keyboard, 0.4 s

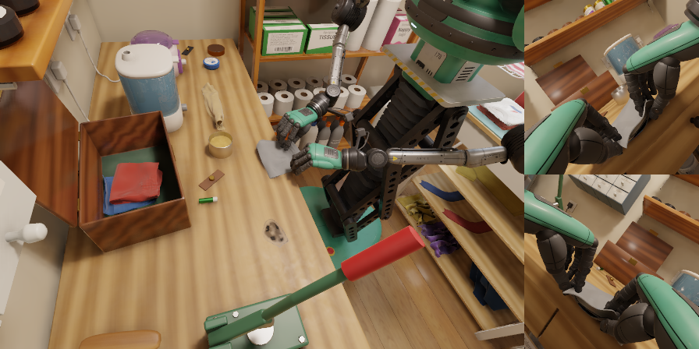R 136 590 600, -40 82 -40, -66 -56 -50, 1, tips 15 35 126, 22 51 126, 4 51 126, -13 49 122, -28 52 109. L 162 591 524, -55 83 13, 82 56 -8, 0, tips 15 -38 126, 21 -52 126, 4 -52 127, -13 -50 122, -28 -50 109. Base. Camera 614, 7 78 63, 100 -10 0

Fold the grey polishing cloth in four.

R> x1 thumb 3 27 -14 index -2 -15 -7 middle 0 -6 -4 little 0 -1 0 L> thumb 3 -26 -14 index -1 14 -7 middle 1 6 -4
